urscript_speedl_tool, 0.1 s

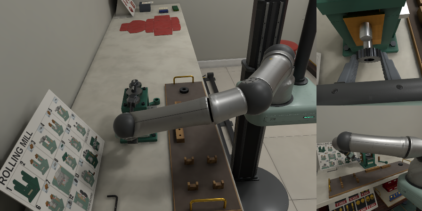R -126 635 765, -1 71 70, 100 1 1, 41. Base. Camera 718, -4 56 83, 100 7 0

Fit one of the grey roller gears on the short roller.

speedl(in_tool([0.024, -0.003, 0.024, 0.00, 0.00, 0.00]), a=5)
rq_move(185)
set_base([0.000, 0.000, 0.00])
